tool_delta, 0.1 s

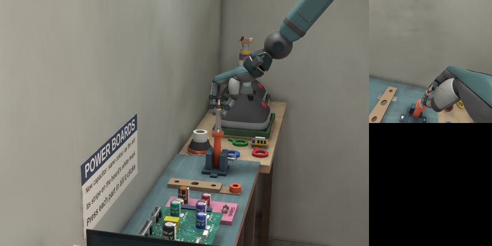R 102 482 1601, -23 94 -27, -84 -5 54, 3, tips 16 34 124, 16 59 126, 7 44 65. Camera 657, 0 31 95, 100 -2 0

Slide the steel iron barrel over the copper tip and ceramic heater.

R499499502500500500497t501506498i500494498m500500501
